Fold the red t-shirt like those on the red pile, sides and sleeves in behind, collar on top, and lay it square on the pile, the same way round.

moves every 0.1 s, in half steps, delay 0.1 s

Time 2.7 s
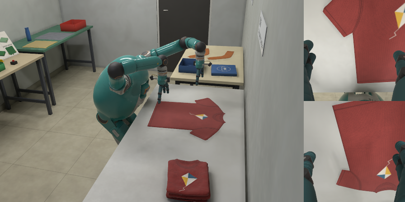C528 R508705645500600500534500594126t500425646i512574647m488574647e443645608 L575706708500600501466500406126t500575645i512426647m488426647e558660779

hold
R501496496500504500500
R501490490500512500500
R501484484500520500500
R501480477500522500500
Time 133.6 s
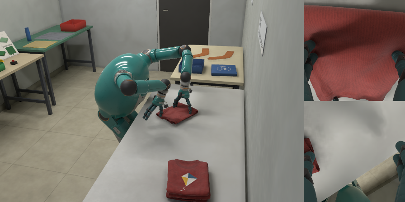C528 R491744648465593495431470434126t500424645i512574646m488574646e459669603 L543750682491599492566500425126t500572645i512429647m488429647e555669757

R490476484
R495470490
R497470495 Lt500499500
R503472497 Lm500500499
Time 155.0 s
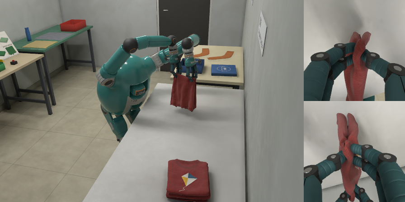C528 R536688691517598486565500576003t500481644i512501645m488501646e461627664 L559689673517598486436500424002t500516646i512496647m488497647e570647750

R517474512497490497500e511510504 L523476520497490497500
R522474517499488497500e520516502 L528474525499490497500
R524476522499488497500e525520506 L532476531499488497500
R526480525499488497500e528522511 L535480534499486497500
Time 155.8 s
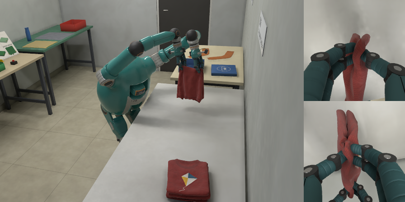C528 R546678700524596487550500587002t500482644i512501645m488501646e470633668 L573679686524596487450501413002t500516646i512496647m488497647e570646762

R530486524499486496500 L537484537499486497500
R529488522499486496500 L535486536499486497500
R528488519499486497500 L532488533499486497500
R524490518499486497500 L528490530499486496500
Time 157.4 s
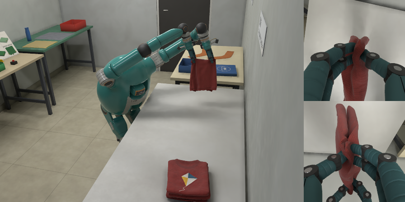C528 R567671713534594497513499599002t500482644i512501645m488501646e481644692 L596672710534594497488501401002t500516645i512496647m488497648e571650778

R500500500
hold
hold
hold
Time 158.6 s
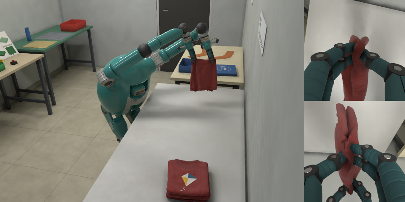C528 R567671713535594497513499599002t500482644i512501645m488501646e482645692 L596672710534594497487501401002t500515645i512496647m488497648e571650778

hold
hold
hold
hold
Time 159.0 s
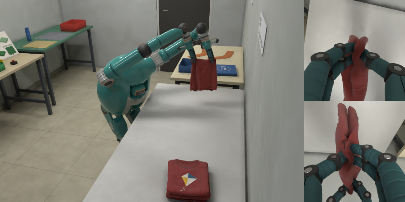C528 R567671713535594497513499599002t500482644i512501645m488501646e482645692 L596672710534594497487501401002t500515645i512496647m488497648e571650778

hold
hold
hold
hold
B501498500
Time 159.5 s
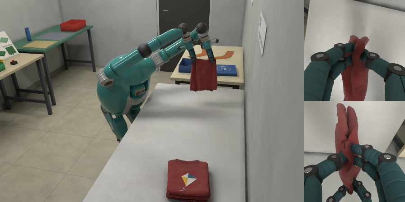C528 R567671713535594497513499599002t500482644i512501645m488501646e482645692 L596672710534594497487501401002t500515645i512496647m488497648e571650778

B503496500
B504494500
B506491500
B507489500
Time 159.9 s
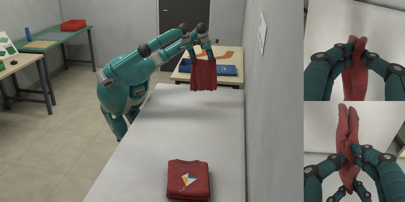C528 R566671711534594496513499599002t500482644i512501645m488501646e481645691 L596672708534594497487501401002t500515645i512496647m488497648e571650777

B509487500
B511484500
B512482500
B513480500
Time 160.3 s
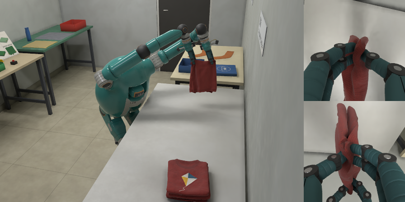C528 R564671705534594496513499599002t500482644i512501645m488501646e479645684 L594672702534594497487501401002t500515645i512496647m488497648e569650770

B515477500
B516475500
B517474500
B519472500
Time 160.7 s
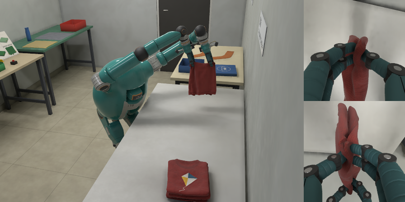C528 R561671694534594496513499599002t500482644i512501645m488501646e476645673 L591672691534594497487501401002t500515645i512496647m488497648e566650759

B520471500
B521469500
B522467500
B523465500
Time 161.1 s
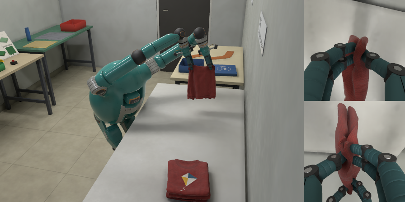C528 R557671679534594496513499599002t500482644i512501645m488501646e472645658 L587672676534594497487501401002t500515645i512496647m488497648e562650744

B524464500
B524464500
B525463500
B525462500
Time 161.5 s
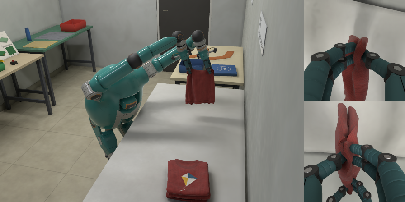C528 R552671661535594497513499599002t500482644i512501645m488501646e467645640 L582672658534594497487501401002t500515645i512496647m488497648e557650726

B526461500
B526460500
B527460500
B527460500
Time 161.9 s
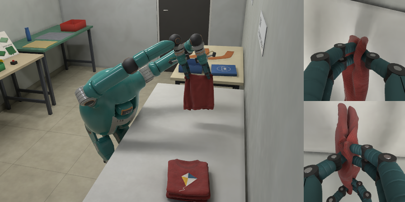C528 R547671642535594496513499599002t500482644i512501645m488501646e461645621 L576672638534594497487501401002t500515645i512496647m488497648e551650707

B526460500
B526460500
B527460500
B527460500
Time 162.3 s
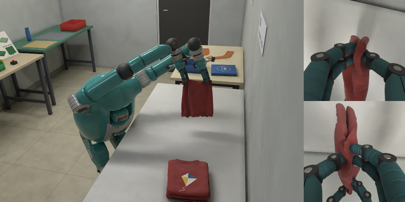C528 R541671621535594496513499599002t500482644i512501645m488501646e456645601 L570672618534594497487501401002t500515645i512496647m488497648e545650686

B526460500
B525461500
B525462500
B525463500
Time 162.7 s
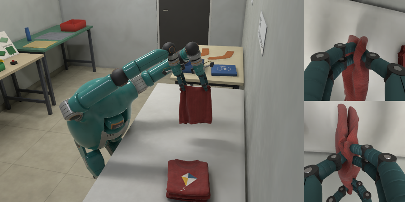C528 R535671601535594497513499599002t500482644i512501645m488501646e450645581 L565672598534594497487501401002t500515645i512496647m488497648e540650667

B524464500
B523466500
B522467500
B522468500
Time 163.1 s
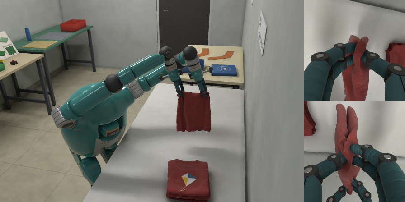C528 R530671583535594497513499599002t500482644i512501645m488501646e445645562 L560672580534594497487501401002t500515645i512496647m488497648e535650648

B520470500
B519471500
B518473500
B517475500
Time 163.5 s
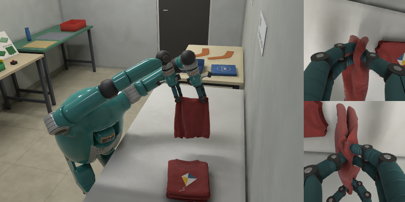C528 R526671568534594497513499599002t500482644i512501645m488501646e441645547 L555672564534594497487501401002t500515645i512496647m488497648e530650633

B515477500
B514479500
B513481500
B511483500
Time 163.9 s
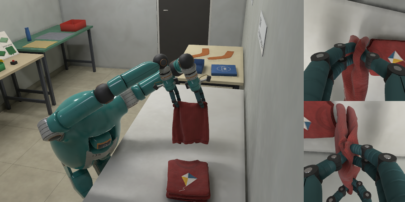C528 R522671556535594497513499599002t500482644i512501645m488501646e437645535 L552672553534594497487501401002t500515645i512496647m488497648e527650621

B509486500
B508488500
B507490500
B505493500
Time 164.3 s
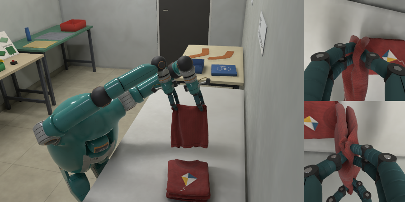C528 R520671548535594497513499599002t500482644i512501645m488501646e435645528 L550672545534594497487501401002t500515645i512496647m488497648e525650614

B503495500
hold
L499500502498500499500
hold
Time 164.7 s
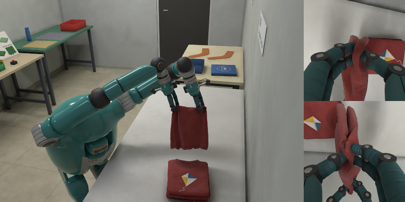C528 R520671546535594497513499599002t500482644i512501645m488501646e434645525 L549672542534594497487501401002t500515645i512496647m488497648e524650611

hold
hold
hold
hold
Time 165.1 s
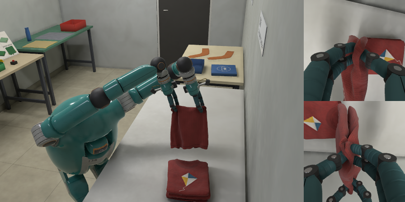C528 R520671546535594497513499599002t500482644i512501645m488501646e434645525 L549672543534594496487500401002t500515645i512496647m488497648e524650611

hold
hold
hold
hold
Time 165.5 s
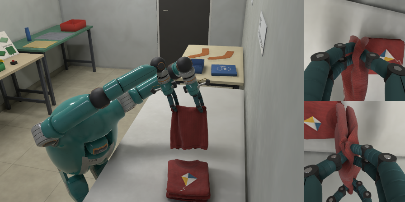C528 R520671546535594497513499599002t500482644i512501645m488501646e434645525 L549672543534594496487501401002t500515645i512496647m488497648e524650611

hold
hold
hold
hold
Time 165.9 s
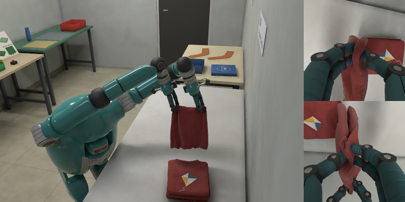C528 R520671546535594497513499599002t500482644i512501645m488501646e434645525 L549672543534594496487501401002t500515645i512496647m488497648e524650611

hold
hold
hold
hold
hold
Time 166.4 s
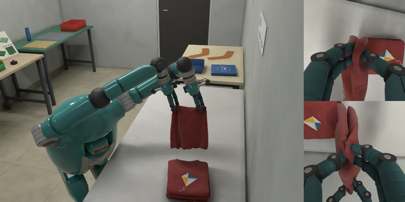C528 R520671546535594497513499599002t500482644i512501645m488501646e434645525 L549672543534594496487501401002t500515645i512496647m488497648e524650611

hold
R501508504 L501508503
R502514507499500502500 L504516508499500502500
R503518509 L505520510
R503520509499500502500 L503520509501500503500
R502522507 L502522507
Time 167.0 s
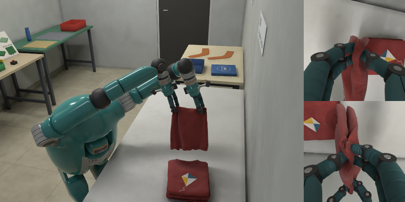C528 R520673547534594496513499599002t500482644i512501645m488501646e435646526 L550675544534594496487500401002t500515645i512496647m488497648e524652613

R501524504 L503524503
R501524503501500503500 L501524503499500502500
R499526502 L502526501
R500528500501500503500 L501530498501500503500
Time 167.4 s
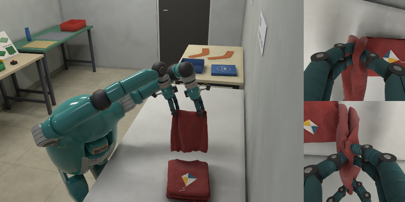C528 R520678548533594496513499599002t500482644i512501645m488501646e436647524 L550680545533594496487500401002t500515645i512496647m488497648e525654615

R500528494 L499530496
R499528491504500501500 L499530491503500503500
R497526491504500501500 L499528489
R498524487 L498522485502500501500
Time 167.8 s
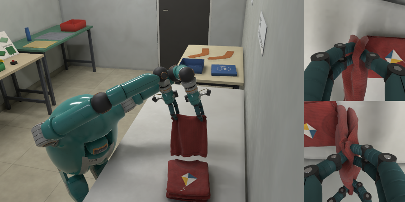C528 R520685547531595498513498599002t500482644i512501645m488501646e436648519 L550686544531595498487502401002t500515645i512496647m488497648e526656615

R497520482504500501500 L497520482504500501500
R497516476 L497516476
R498512468504500501500 L498514468502500501500
R496512467 L496514465502500501500
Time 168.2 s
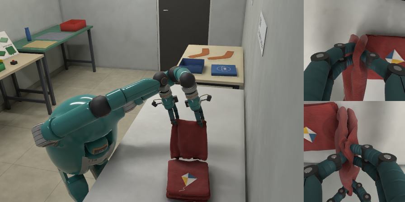C528 R520690544530595500513496599002t500482644i512501645m488501646e436649512 L550691540530595500487504401002t500515645i512496647m488497648e527656612

R496514467502500501500 L496514467504500501500
R498516468504500501500 L495516469504500499500e499490468
R497516470 L497518470
R497516470504500501500 L497516470502500501500
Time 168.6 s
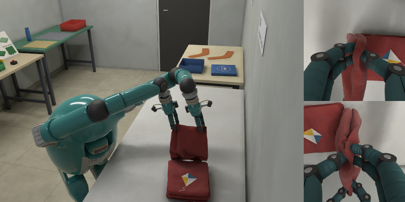C528 R519693536530595502513494599002t500482644i512501645m488501646e435650505 L549694533530595502487506401002t500515645i512495647m488497648e527654604

R496516472504498499500 L496518472504500501500
R496518472504498499500 L496518472504500501500
R496518472504500501500 L497518470504500501500
R498518472504500501500 L497518470504500501500
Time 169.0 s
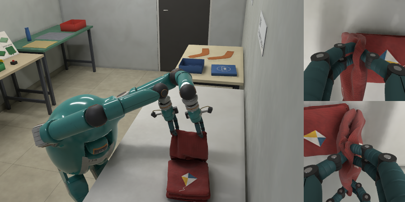C528 R518697530530595505513491599002t500482644i512501645m488501646e434651497 L548698527529596505487509401002t500515645i512495647m488497648e527654597

R498516472504500501500 L496518472504500499500
R498518474504500501500 L496518474504500499500
R496518474504500499500 L498518474504500501500
R498518474506500500500 L498518474504500501500
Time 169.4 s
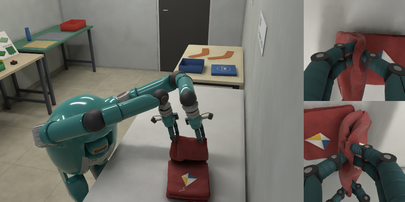C528 R518701524529596508513488598002t500483644i512501645m488501646e433654492 L547702521529595508487512402002t500515645i512495647m488497648e527654590

R498518474506500502500 L498518474504500499500
R498516474506500502500 L497518476504500499500
R497516476 L497518476506500502500
R498516479504500499500 L496518478506500502500
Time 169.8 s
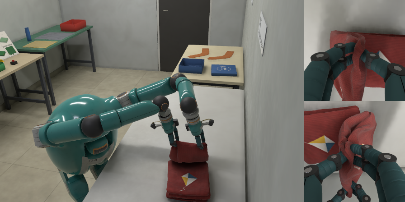C528 R517705519528595512513484598002t500483644i512501645m488501646e432657486 L547706515529595511487515402002t500515645i512495647m488497648e527655583

R498518479506500500500 L496518478506500500500
R498516479506500500500 L498516479504500499500
R498514480506498502500 L498516480504500501500
R499514483506498502500 L497516482506500502500
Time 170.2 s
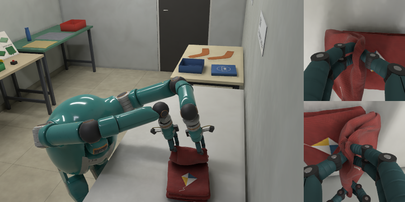C528 R517708514528595515513481597002t500483644i512501645m488502646e430659481 L546710510528595515487519403002t500515645i512495647m488497648e526657576

R499514483504500499500 L499514483
R499514483504500499500 L499512483504500499500
R498510487504500501500 L498512487504500499500
R498506493 L499508491
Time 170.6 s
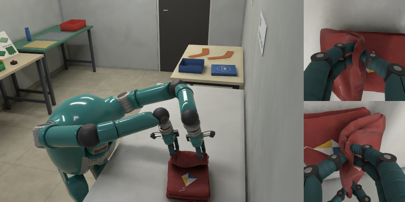C528 R516712510528594519512477597002t500483644i512501645m488502646e429662478 L546713507527594519487523404002t500515645i512495647m488497648e524658570

hold
hold
hold
hold
hold
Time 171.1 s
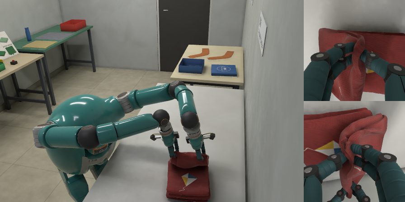C528 R516712509527594520513476596002t500483644i512501645m488502646e429663477 L546714506528594520487524404002t500515645i512495647m488497648e524659568

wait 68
R500506494503500499500 L499504496502498501500
R500510487504500499500 L499510491504498501500
R500514481506500500500 L498514487504500499500
R498514479 L498514485504500499500
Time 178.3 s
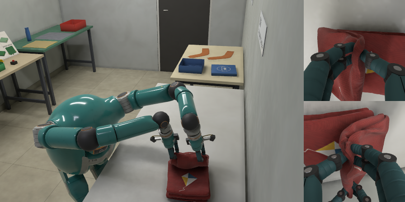C528 R516714508527594522512474596002t500483644i512501645m488502646e429664476 L546715505527594522488526404002t500515645i512495647m488496648e523659567

R498514479504500499500 L498516485504500499500
R498514479504500499500 L497518484506500500500
R497516476506500500500 L497518482506500500500
R498518474506500500500 L498518480504500499500
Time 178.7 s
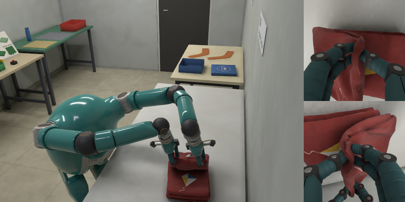C528 R515717503528593525512471595002t500483644i512501645m488502646e427667473 L545719501527593525488530405002t500515645i512495647m488496648e522662561

R498518474505500497500 L498518480504500499500
R498518474504500499500 L498518480504500499500
R498516474504500499500 L496518478504500499500
R498518474504500499500 L496518478504500499500
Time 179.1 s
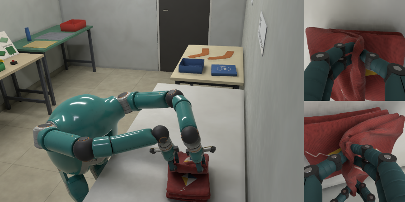C528 R515721497528592529512467594002t500483644i512501645m488502646e425671469 L545723497528592529488533406002t500515645i512495647m488496648e519664555

R498518474504500499500 L498518479504500499500
R498518474504500501500 L499516477504500499500
R498518474504500501500 L499516477
R498516474504500501500 L496516478502500501500
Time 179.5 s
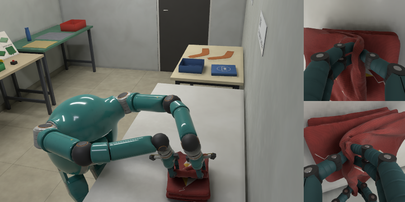C528 R514725492528591532512464593002t500483644i512501645m488502646e424675466 L544726492528591532488536408002t500515645i512495647m488496648e515668548

R497514476504500501500 L496516478504500501500
R498512479 L498514479
R498512479502498501500 L498514480502500501500
R498512480504498501500 L497512482502500501500
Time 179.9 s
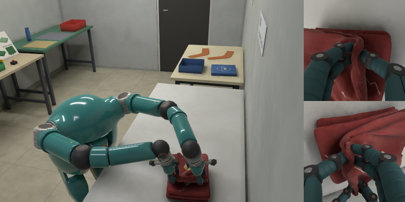C528 R513728487527590534512462592002t500483644i512501645m488502646e423678465 L544730488527590534488538408002t500515645i512495647m488496648e511672541

R499512483 L498510485502498501500
R500510485 L498508487
R500506492499500502500 L499506491502500501500
R499502496
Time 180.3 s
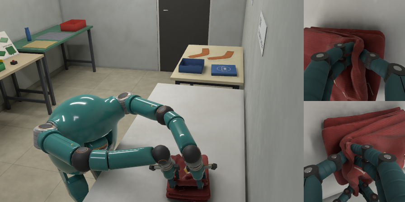C528 R513730483526590535512461591002t500483644i512501645m488502646e423680464 L543732485526590535488539409002t500514645i512495647m488496648e506676536

hold
hold
hold
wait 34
R501502498 L501502498
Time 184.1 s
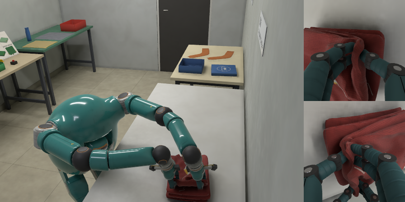C528 R513730483526590535512461591002t500483644i512501645m488502646e424680465 L543732484526590536488540409002t500514645i512495647m488496648e505677535

R499504496501500498500 L500506494
R498506493 L499508491
R497508491503500499500 L499508489501500498500
R497508491 L501508490
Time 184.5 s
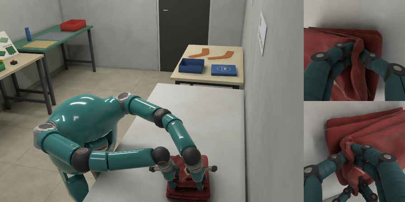C528 R513731482526590535512461591002t500483644i512501645m488502646e423681464 L543733483526590536488540409002t500514645i512495647m488496648e503678533

R497508491 L499508489
R499508491501502498500 L501508490501500498500
R499508489 L501510490
R499508491501500498500 L499510491503502499500
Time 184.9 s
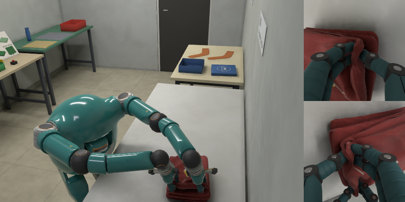C528 R512733480528589536512459591002t500483644i512501645m488502646e422682463 L543734481527589536488540409002t500514645i512495647m488495648e498682529

R498508493 L498508493e467522479
L497508495
hold
hold
